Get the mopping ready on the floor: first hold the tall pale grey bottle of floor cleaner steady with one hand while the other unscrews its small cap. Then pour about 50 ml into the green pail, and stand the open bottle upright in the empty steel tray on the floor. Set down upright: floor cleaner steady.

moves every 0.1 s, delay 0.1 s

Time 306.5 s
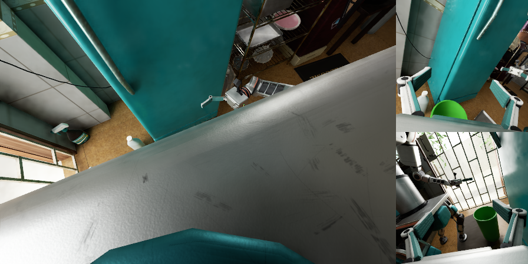C569 R515669335420507440443520579144e591607318 L408673274517507598597479485144e440616159

hold
R500504499e501503500 L500503499
R501510498499500500500e502509500 L501509498499500500500e500505500
R501514498e505514500 L501513498e500509501
R500511500500500500500e506512501 L500511501500500500500e500509502
R499504503e505507501 L499504503
R499499503
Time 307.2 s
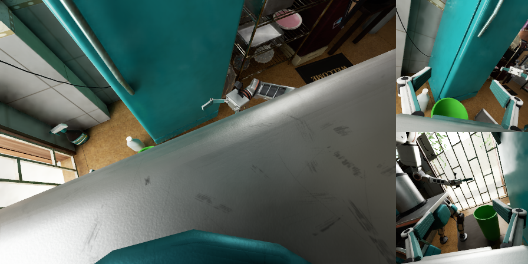C569 R514670331418507443445521581144e590607312 L405673273520508598596479483144e434615158

hold
hold
hold
R500500500 L500500500
R500499500e505502500 L500499500
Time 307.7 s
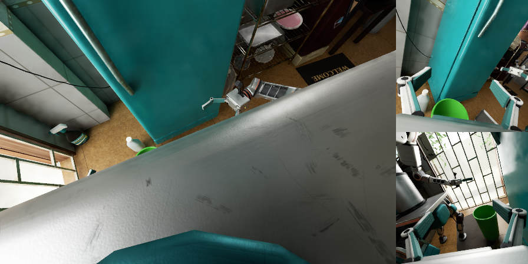C569 R514670330419507442444520581144e591608311 L406674271519507598596479483144e435616156

Re510504499
R500499500e515507499 Le501504497
Re519510498 L499499500501500500500e501506496
Re522513498 L499499501e501508495
R500499501e524515499 L499498501e502509494
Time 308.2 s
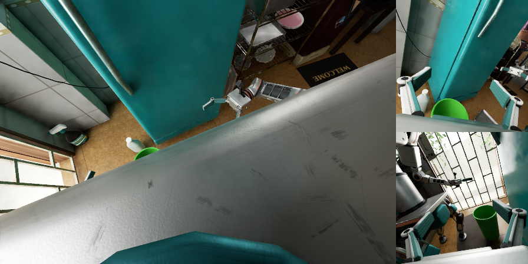C569 R516666329419507442444520580144e597606310 L408670269518507598596479484144e439613154

R500498502501500501500e526516499 Le502509493
Re526517500 Le502509493
R500498501e526518500 Le502510493
Re525519501 Le502510494
Re524519501 Le502509494
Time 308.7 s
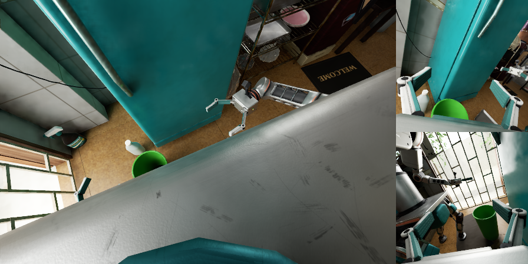C569 R522656322419508442445519581144e613602302 L413659264519507598596479483144e443607145

Re522519502 Le502509495
Re520518502 Le502508495
R500499500e518518502 L500500500e502508496
R500500500e517517503 Le502507497
Re516517503 Le502506497
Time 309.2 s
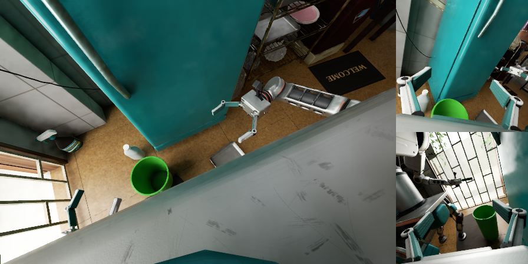C568 R524640315419508442444519580144e624594296 L416644255518507598596479484144e447595134

Re515515503 L500500500e502506497
R500500500499500500500e512514503 Le502505498
Re510511502 L500500500e502504499
R500501499e508509502 L500501500e502503499
Re506507501 L500501499500500500500
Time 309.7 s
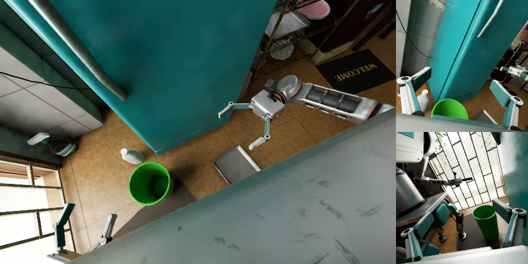C569 R528625297420508441443520580144e634585281 L420629237518507598596479484144e454582115

R500502499 L501502499
hold
hold
hold
R500501499499500500494 L500502500499500500494
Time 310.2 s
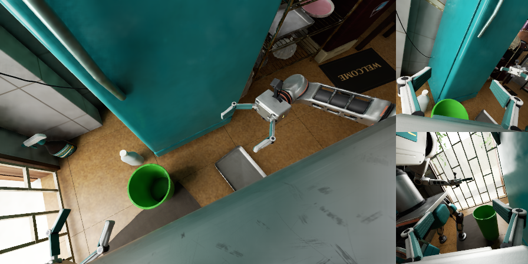C569 R530622298419508442444520580144e637584281 L422626238518507598596479483144e454579115

R495499498500500498500 L497504503498500499500
R488496497500500496488 L493508508496501499488
R475491494500500491500 L487516517492503498500
R462487492500500486495 L481525525488505497494
R449482489500500481500 L475533534484507497500
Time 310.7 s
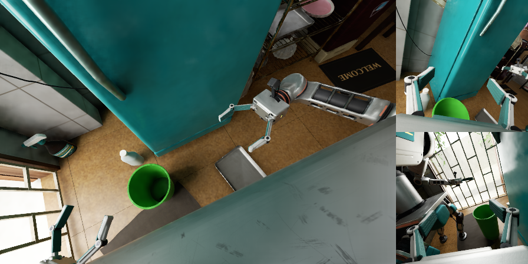C569 R527621297419510442445522580132e637584281 L420628240520510598596477483132e450581116

R440478487501501478493 L471538539480508497495
R436476486501501476500 L470541542478509498500
R435475486501501476500 L471542542477510500494
R439477487501501477500 L473542541477510502500
R445479489501501480500 L475541540478510504495e408499553
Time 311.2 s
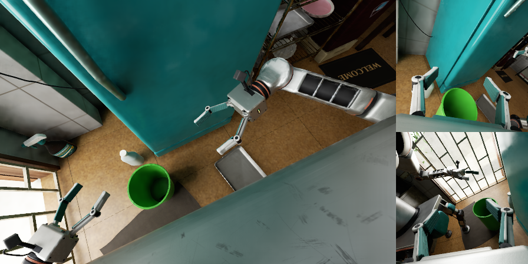C569 R504613292426534441453537580119e627586292 L410643255532533589592468479116e416587125

R457484491501501484500 L478540538478510506500e420498559
R470489494501501488500 L480540536478510508495e434500562
R483493497 L482538535478510510500
L485537533479509511495
L487536531479509512500
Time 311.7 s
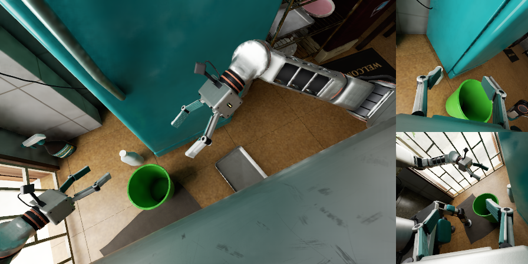C569 R487607286435550442462545581119e610590305 L402660269540559570591468475106e386589146

L490534530480508512495
L492532529480508513500
L495531528480508514496
L496530527481507515500
L498529526481507516496
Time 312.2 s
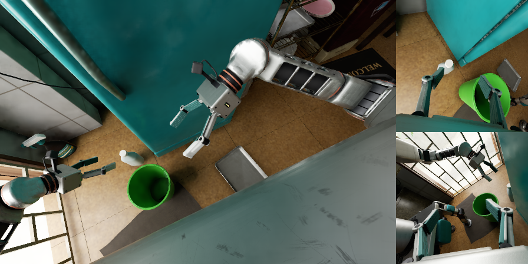C569 R487607286436550442463545581119e610590305 L399674281535581546593476471093e377593171

L500528525482506516500
L501526524482506517496
L503526523482505517500
L503524522482505517500
L504522520484504516500e516495567
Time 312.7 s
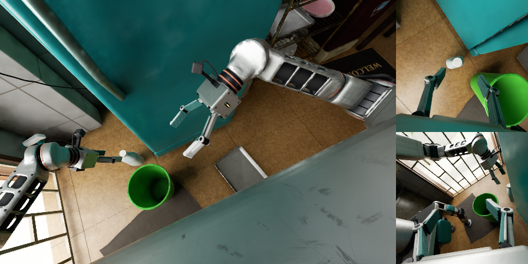C569 R487607286435550442463545581119e610590305 L398685291519596521594488468085e379597197

L503518517486503515500e514491561
L502513513489502512500e511490549
L501510509492502509500e509492535
Le506495520
hold
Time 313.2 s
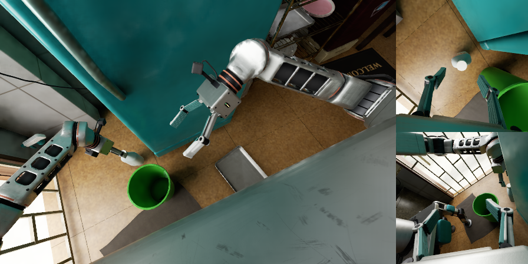C569 R487607286436550442463545581119e610590305 L400693298502600502594499465085e384594220

hold
hold
hold
hold
L501506501500501500488e501499504
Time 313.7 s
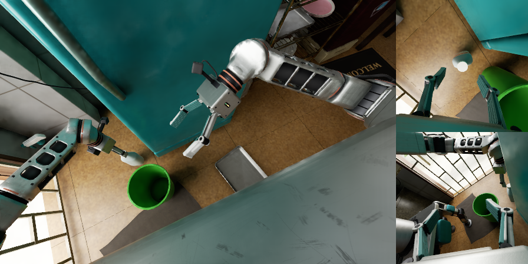C569 R487607287435550442463545581120e610590305 L400693298499600500593500464085e385594223

L501514501500502500478e503498509
L501525503500503500500e508498515
L500532504500504500473e514502517
L500535503e520506516
L500534501
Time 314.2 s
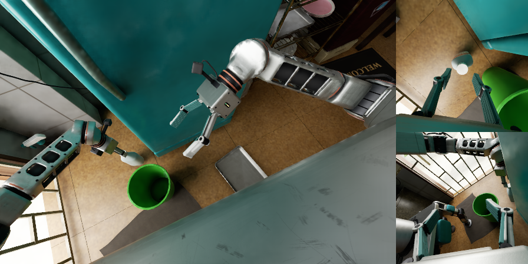C569 R487607287436550442463545581119e610590305 L400700299500600500592500462058e387593227

L500527501
L500520500
hold
hold
L500502500
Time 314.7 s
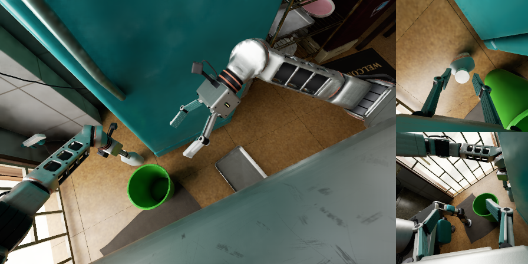C569 R487607287436550442463545581119e610590305 L400710299500600499592500460058e395596231

L500501500500501500460
L500501500500501500460
L500500500500500500460
L500500500500500500460
L500500500500500500490
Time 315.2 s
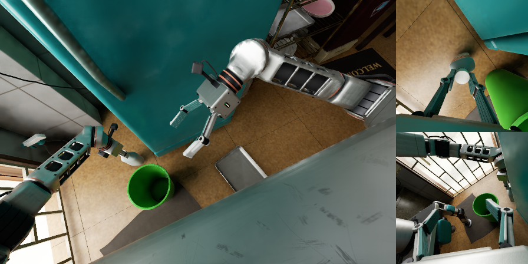C569 R487607287435550442463545581119e610590305 L400711299500600500591500459034e395597231

L500500500500500500490
L500500500500500500490
hold
hold
hold
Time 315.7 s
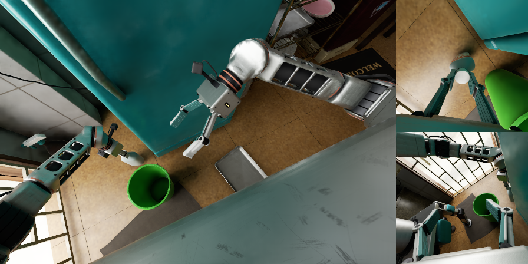C569 R487607287435550442463545581119e610590305 L400711299500600500591500460034e395597231

hold
L500496500
L500493500
L499486500500501500500
L499478501501504500500
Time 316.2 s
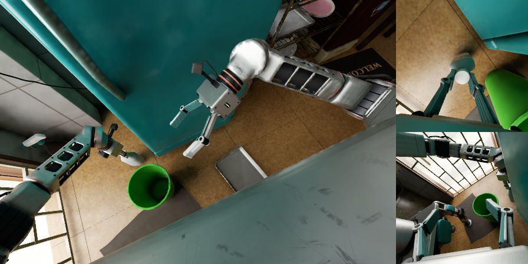C569 R487608287436550442463545581119e610590305 L400711299500600500591500459034e394597230

R500500499 L497470501501508500500
L496465498501512500500
L494463495500516500500
L493462495500520501500
L494463493500523501500
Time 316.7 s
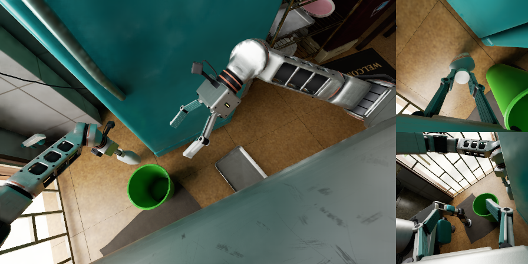C569 R487607286435550442463545581120e610590305 L399700299499600501586501449034e386592227

L495464492500525501500
L496463493501525501500
L497462492502525501500
L500462491502525501500
L501461490502525501500
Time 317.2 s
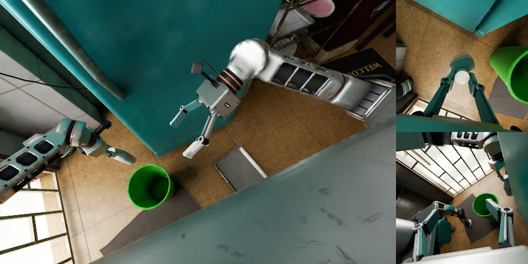C569 R487607286435550442462545581119e610590305 L397686296498600503565504424034e375583222

L504460490502526501500
L506459491502526500500
L508458490503526500500
L509457489503525500500
L511457488503525500500
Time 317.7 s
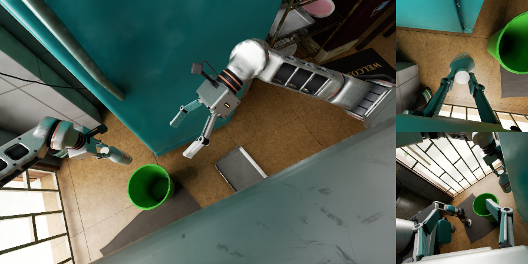C569 R487608286435550442462545581119e610590305 L398671292498600507534507406034e366573217

L513457488503525500500
L515457488504525500500
L516457487504525499500
L518456487504525499500
L520456487504525499500
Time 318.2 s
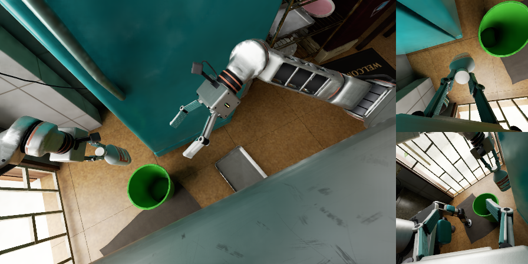C569 R487608286435550442463545581119e610590305 L403655287501599512499512401034e359563212

L522457487504525498500
L522458486505525498500
L524458486505525497500
L525459485505525497500
L527460485505525496500
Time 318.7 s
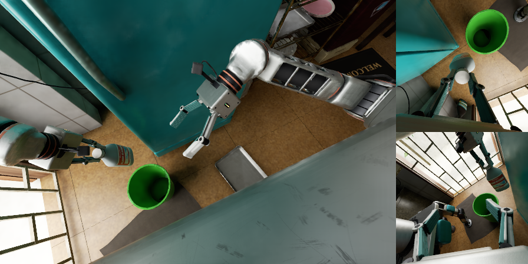C569 R487608286435550442463545581119e610590305 L412638282508598516465518408034e355555207

L528461485504525496500
L529463485504525496500
R500499500500500500492 L531464484504525495500
R500496499501499499500 L532466484504525495500
R499493497502497499483 L533468484504525494500
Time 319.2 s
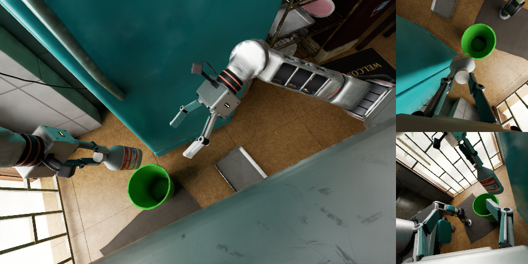C569 R487608286435550442463545581119e610590305 L423624276518597517437524426034e353549205

R497488494505495497500 L533470484504525494500
R494486490508492496492 L533473484504525493500
R489488486511490495500 L534476484503525492500
R485494484513488494494 L535480484503525492500
R480506482514487493500 L535483484502524492500
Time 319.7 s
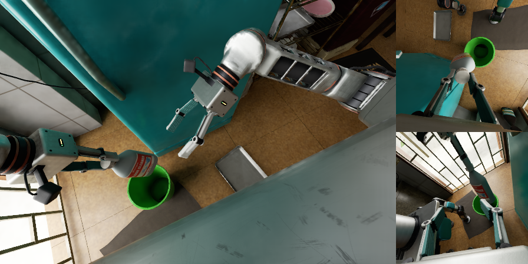C569 R485604284442556441458541581094e604588311 L436613270530595513418532453034e353546207

R476517481514487493500 L533486485502523492500
R475525482512488494500 L529489487501521492500
R476529484510490495500 L525491489501518492500
R481525488508493496500 L519494492501513494500
R486519491506495498500 L513495494501509495500
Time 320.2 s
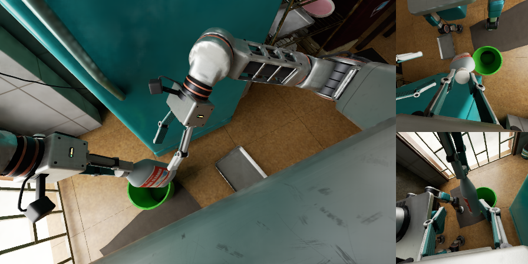C569 R476610277457571444447531579088e585585319 L449608264541591503411541481034e354546213

R492511495 L507496496
L503497498
hold
L501498500500500497500
hold
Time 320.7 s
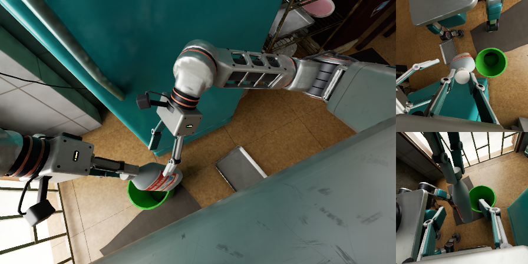C569 R472615274461574446444528578088e579585320 L452607263543590500410543489034e355547214

L500497500
hold
hold
hold
R498503498500500500497
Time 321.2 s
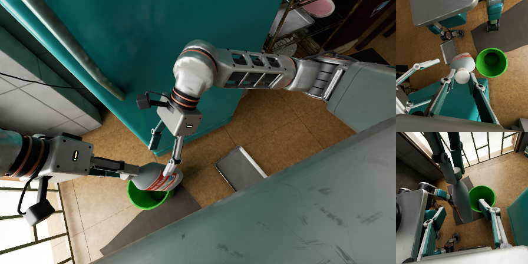C569 R472615274461574446444528578088e579586320 L452607263544590501411544489034e355547214

R496508494
R491515488500500501494
R488522483500500502491
R485526480 L500498500499500497500
R484528479
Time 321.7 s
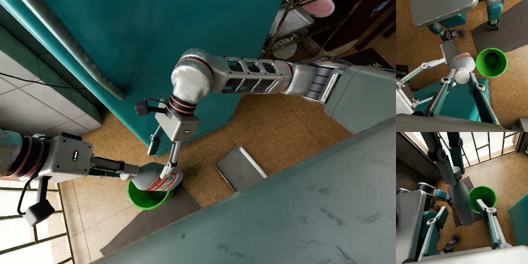C569 R470619271460574446444527578076e578588318 L452607263544590501411544489034e355547214

R484528479
R485526480 L500497500500500498500
R488521484
R491516489501501501497
R495509493
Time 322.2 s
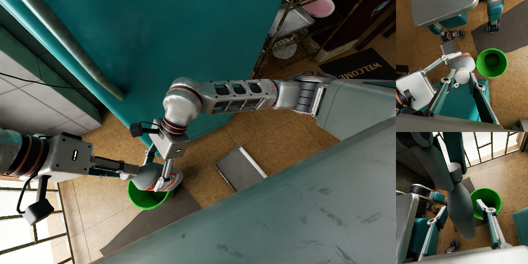C569 R464630263460574445444527578076e573594312 L452607263545589500411544488034e355547214

hold
R499501499500500500500 L500498499
R500500500500500500460
R500500500500500500460
R500500500500500500460
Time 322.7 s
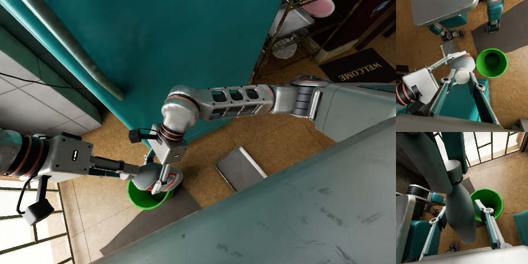C569 R463632262459574446444526579059e572596311 L452607263545589500411544489034e355547214

R500500501500500500490
R500500501500500500490
R500500501500500500490
hold
hold
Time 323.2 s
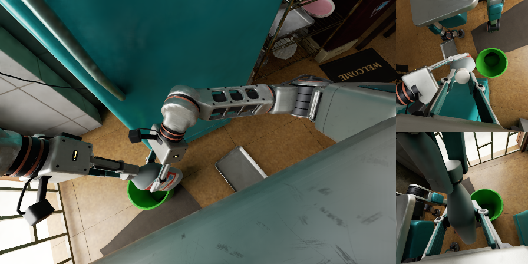C569 R463632262459574446444526578050e572596311 L452607263544590500411544488034e355547213

hold
hold
L500497499496493498500
L500497499492485498500
L500497499486474498500
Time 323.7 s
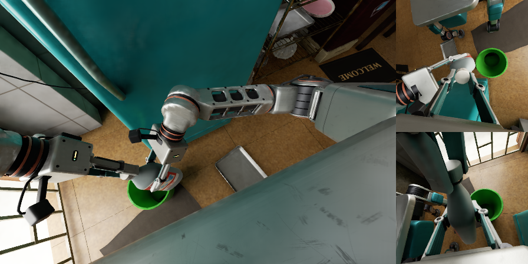C569 R463632262459574446444526578050e572595311 L452607263544590501411544487034e355547213

L500498499481464498500
L500498499476454498500
R500500500 L500498499472446498500
Re500503497 L500497499470441498500
L500497498469438498500
